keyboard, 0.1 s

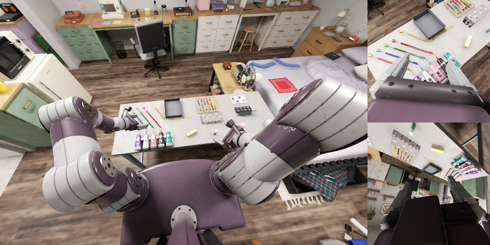R 201 581 293, -31 74 60, -65 30 -70, 94. L -275 663 419, 36 73 58, 78 11 -62, 94. Camera 1719, 0 85 52, 100 0 0

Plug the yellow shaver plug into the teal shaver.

R> f7 w1 L> f6 w1
